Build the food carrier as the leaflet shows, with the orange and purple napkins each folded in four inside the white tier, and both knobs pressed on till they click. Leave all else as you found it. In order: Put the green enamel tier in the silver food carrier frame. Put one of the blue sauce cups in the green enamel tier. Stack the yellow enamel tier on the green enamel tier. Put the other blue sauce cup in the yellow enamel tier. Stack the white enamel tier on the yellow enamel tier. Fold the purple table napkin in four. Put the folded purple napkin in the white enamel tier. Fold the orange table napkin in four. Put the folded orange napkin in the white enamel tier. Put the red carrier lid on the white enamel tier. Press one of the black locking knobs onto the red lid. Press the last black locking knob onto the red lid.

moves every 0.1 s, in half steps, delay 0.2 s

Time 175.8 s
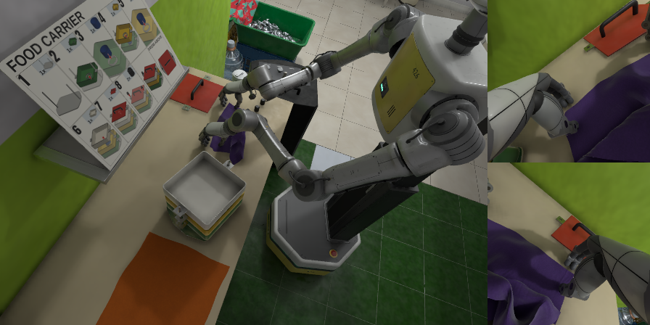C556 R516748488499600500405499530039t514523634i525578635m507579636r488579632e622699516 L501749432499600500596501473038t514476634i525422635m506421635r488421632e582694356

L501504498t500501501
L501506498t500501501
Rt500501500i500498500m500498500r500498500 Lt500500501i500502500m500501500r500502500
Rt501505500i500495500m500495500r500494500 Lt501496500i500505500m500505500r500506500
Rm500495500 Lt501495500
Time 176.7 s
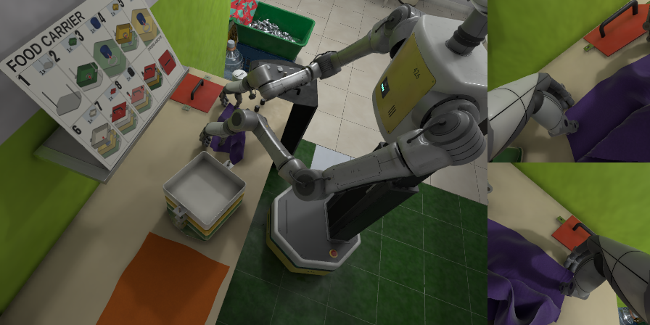C556 R516748488500600500405500530031t514526634i525572635m507573636r489572632e622699516 L501749432500600500596500473031t514475634i525428635m506427635r488428632e581694357

Rt501504500i500495500m500494500r500494500 Lt501494500i500505500m500505500r500506500
Rt501505500i500495500m500494500r500494500 Lt501494500i500505500m500505500r500506500
Rt501505500i500495500m500494500r500494500 Lt501493500i500505500m500505500r500506500
Rt501505500i500495500m500494500r500494500 Lt501493500i500505500m500505500r500506500
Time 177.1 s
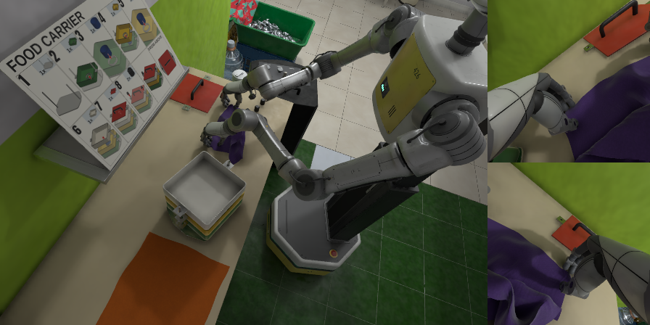C556 R516748488500600500405500530022t515528634i525566636m506565636r489565632e622699516 L501748432500600500596500473022t515471635i525434635m506433635r488436632e581694357

Rt501505500i500495500m500494500r500494500 Lt501493500i500505500m500505500r500506500
Rt501505500i500494500m500494500r500494500 Lt501493500i500506500m500505500r500506500
Rt501506500i500494500m500494500r500494499 Lt501493500i500506500m500505500r500506500
Rt501506500i500494499m500494499r500495499 Lt501492500i500506500m500505500
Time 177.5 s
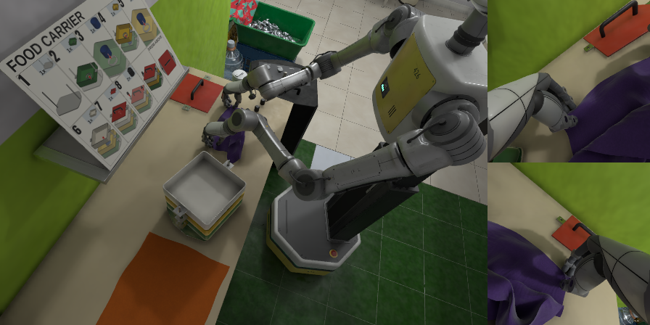C556 R516748488499600500405499530011t515532634i525560636m507558636r489557632e622699516 L501748432500600500596500473010t516466635i525440636m506439635r488443632e581694357

Rt501506500i500493499 Lt501497499i500506499m500505500
Rt501505499i500496499m500497499 Lm500506500
Rt501513497i498493498m499495498 Lt501492498i499503499m500501499
Rt502519494i497489496m499493497 Lt502485496i498505498m500502498
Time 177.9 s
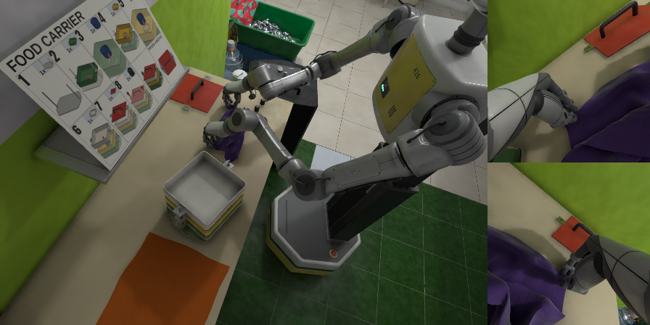C556 R516748488499600500405499530004t516534635i526555636m507554636r489551631e622699516 L501748432500600500596500473001t516462635i526446636m506445636r488448632e581694357

Rt502521493i497488495m499492496 Lt503479494i497507497m500503497
Rt502521493 Lt503478492i497509496
Rt502519494 Lt502478493
R503504499t501516495 L502506497t502479492
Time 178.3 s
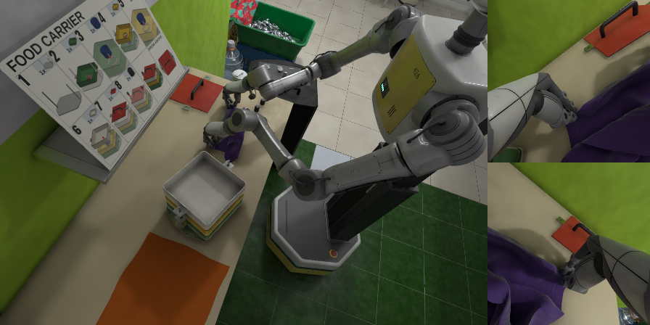C556 R516748488499600500405499530000t517539634i526553635m506552636r489551631e622700516 L501748432499600500596501473000t517460635i525447635m507446635r489448632e581694357

R502492501t501516495 L502494497t502479492m499504498
R502478501t501515495 L502478497t502479492
R503464499t501515495 L503464499t502479492
R505458499t501515495 L505458499t502479492
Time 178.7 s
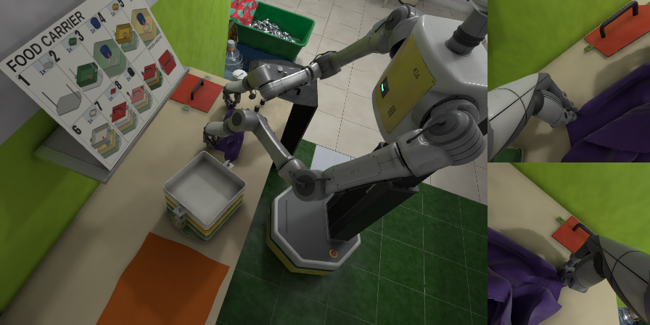C556 R516747488499600500405499530000t517541634i526553635m506552636r489551631e622699516 L500748432500600500596500473000t517460635i524447635m506447635r489448632e581694356

R505466499t501515495 L504464498t502479492
R503476499t501515495 L501476498t502479492
Rt501515495 L501488498t502479492
Rt501515495 Lt502479492
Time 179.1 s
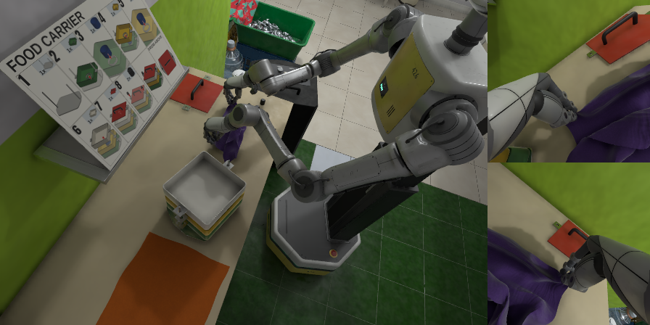C556 R517740488499600500405499530000t517541634i526553635m506552636r489551631e622698518 L501740432499600500596501473000t517460635i524447635m506447634r489448632e580694355

R501498498t501515495 Lt502479492
Rt501515495 Lt502479492
Rt501515495 Lt502479492
Rt501515495 Lt502479492
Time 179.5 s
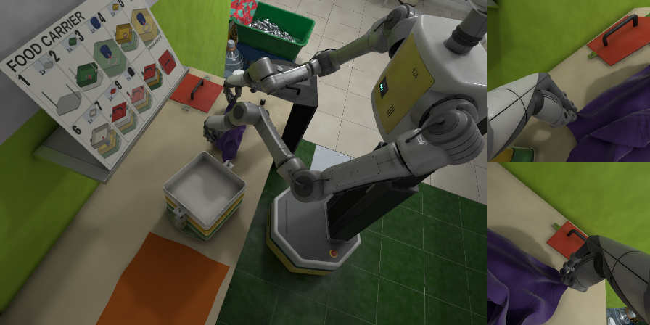C556 R516739488499600500405499530000t517541634i526554635m506552636r489551631e621698518 L501739432499600500596501473000t517460635i524447635m506447634r489448632e580693355

R502498497t501515495 Lt502479492
Rt501515495 Lt502479492
Rt501515495 Lt502479492
Rt501515495 Lt502479492
Rt501515495 Lt502479492
Rt501515495 Lt502479492
R504496498t501515495i496489496 L501496498t502479492
R509476492502502501500t501515495 L499476495501504503500t502479492e486490488
R515452486502504504500t501515494 L499452490502510504500t502479492
R521438480501506505500t501516494i497488495e496498502 L498438487502512504500t502479492
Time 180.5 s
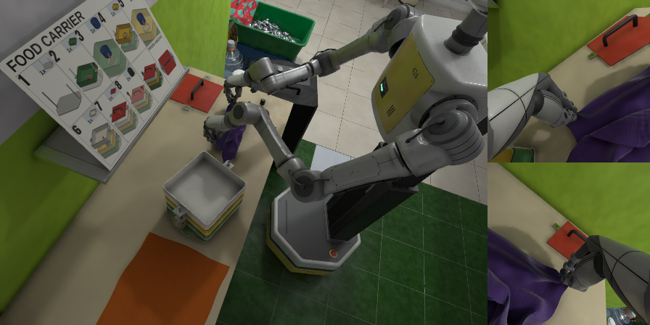C556 R517737487499600501405499530000t517541634i525554636m506552636r489551631e621698518 L500737432499600500596501472000t517460635i524447635m506447634r489448632e579693353

R525432477502506504500t501516494 L498432487502514504500t502479492
R524430479502506504500t501516494 L497428489503514506500t502479492
R524428479503506506500t501516494 L495428488503514506500t502479492
R523426481504506509500t501516494 L495428488504514509500t502479492
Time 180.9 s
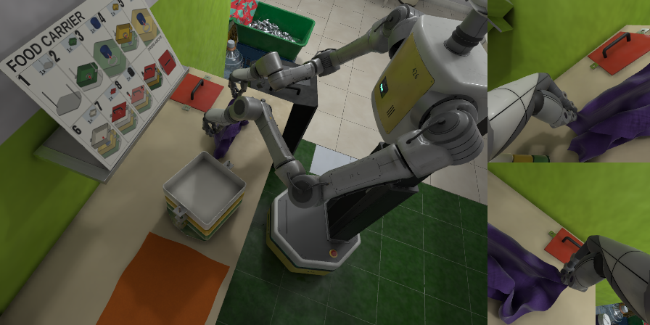C556 R521723483495600502406494535000t517541634i524554636m506552636r489551631e621698518 L499723430495600503593506463000t517460635i524447635m506447634r489448632e575690347

R521424480505506512500t501516494 L496422491506514513500t502479492
R521420480507506516500t501516494e481494493 L496420491510514515500t502479492e485480466
R519416479510506519500t501516494e477492496 L496418491511514518500t502479492e488480465
R519416479510506522500t501516494 L495416493511512520500t502479492e490484469
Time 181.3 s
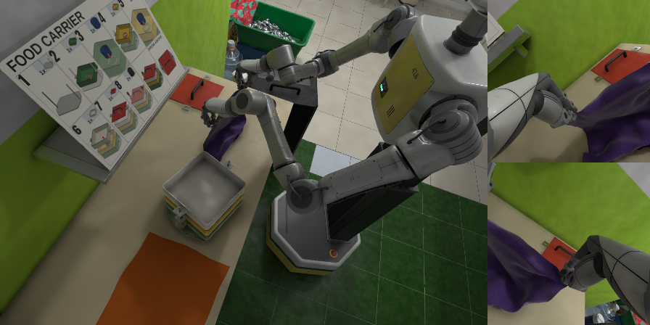C556 R526706480485599506409484539000t517541634i524554636m506552636r489551631e619698516 L498706428486599508587516453000t517460635i524447635m506447634r489448632e572686340

R518418480510504522500t501516494 L495416493513512521500t502479492e492486470
R517420482511504520500t501516494 L497422494513512521500t502479492
R514426483510504519500t501516494 L497428494512510519500t502479492
R512446486506504513500t501516494 L499446495508508514500t502479492
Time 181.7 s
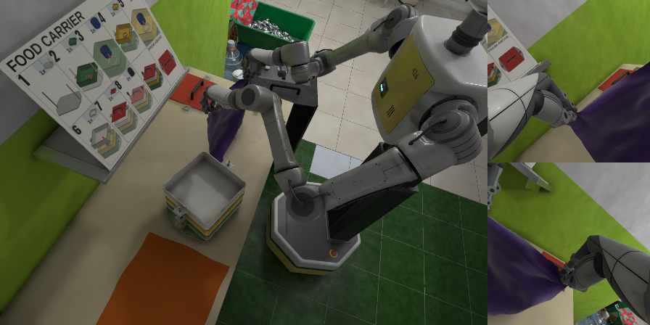C556 R529688476469594515415466540000t517541634i524553635m506551636r489551631e614697515 L496688427472594519578534448000t517460635i524448635m506447634r489448632e571682333

R509464492504502509500t501516494 L499464497507506508500t502479492
R505480496t501516494 L501482498t502479492
R503494499502500501500t502516494 Lt502479492
Rt502516494 L503498499499500502500t502479492
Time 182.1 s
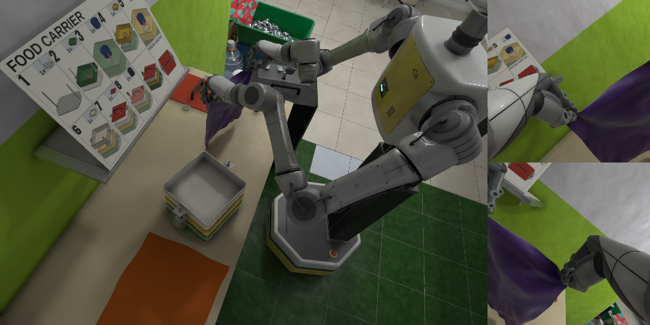C556 R530679474462591518419458540000t517541634i524553635m506551635r489551631e610696513 L495679427466591525573542446000t517460635i524448635m506447634r489448632e570681331

Rt502516494 Lt502479492
Rt502516494 Lt502479492
Rt502516494 Lt502479492
Rt502516494 Lt502479492
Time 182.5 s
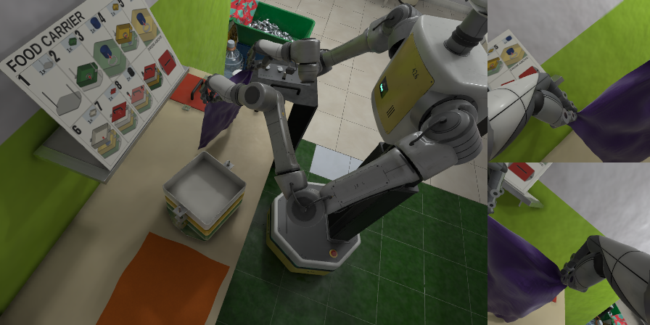C556 R530680474462591519419458540000t517541634i524553635m506551635r489551631e610696513 L495679427466591525573542446000t517460635i524448635m506447634r489448632e570681331

Rt502516494 Lt502479492
R508510493t502516494 L507512495t502479492
R517530487499500497500t502516494e519510499 L517532487499500497500t502479492
R524544482498500496500t502516494e528514495 L525544480498500496500t502479492
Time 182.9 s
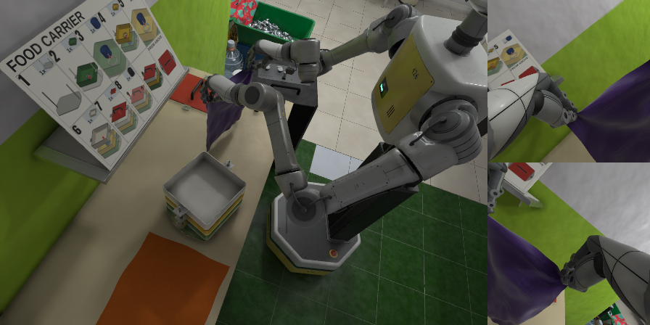C556 R531682474463591519418458540000t517541634i524553635m506551635r489551631e611697512 L496682426466591525573542446000t517460635i524448635m506447634r489448632e571682331

R528548479498500496500t502516494e535518492 L528546479498500496500t502479492
R532548477498500496500t502516494e534518489 L530548480498500496500t502479492
R532548477497500494500t502516494e532518488 L531548479496500495500t502479492
R532546477497500494500t502516494e530518487 L532546477497500494500t502479492
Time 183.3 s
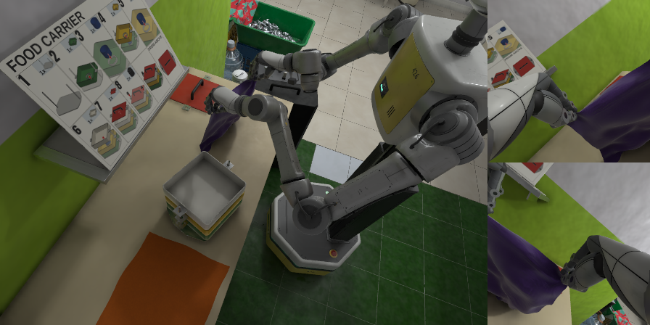C556 R536691470465592517417461541000t517541634i524553635m506551635r489551631e618701511 L501691422469592523574539446000t517460635i524448635m506447634r489448632e577687326

R532546477497500494500t502516494e530516487 L533544475497502494500t502479492
R536544474497500494500t502516494e531516486 L536544474494502494500t502479492
R538540474495500493500t502516494e530516485 L538542474494500494500t502479492
R538540474496500491500t502516494e530514485 L538540474495500493500t502479492
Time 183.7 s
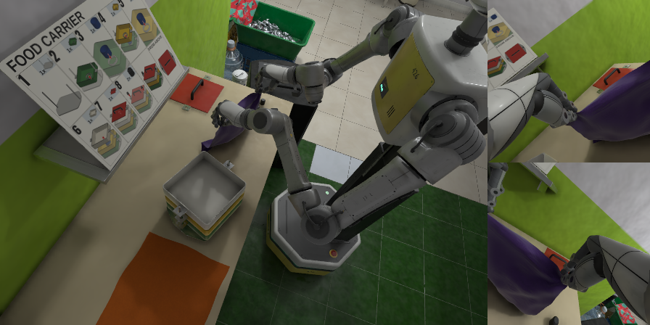C556 R543702464470594515416466542000t517541634i524553635m506551635r489551631e626704508 L508702417473594520575534444000t517460635i524448635m506447634r489448632e584691321

R537540475498500492500t502516494e531514483 L536540474495500493500t502479492
R537540473497500494500t501516494e531514483 L536540474495500493500t502479492
R537540473495500493500t501516494e530512485 L538540474495500493500t502479492
R538540474495500493500t501516494e530510485 L538540474495500493500t502479492
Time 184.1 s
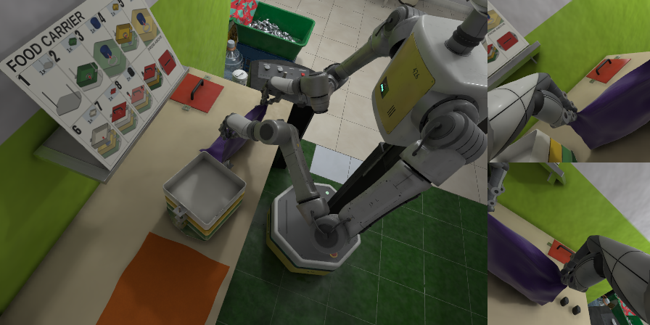C556 R552712457476596512414473543000t517541634i524553635m506551635r489551631e633708505 L517712410478596516577527443000t517459635i524448635m506447634r489448632e591693316

R538540474497500494500t501516494e530510485 L538540474494500494500t502479492
R532534477497500494500t501516494 L532532477496500495500t502479492
R523524483497500494500t501516494 L523524483498500496500t502479492
R514514492t501516494 L514514492498500496500t502479492
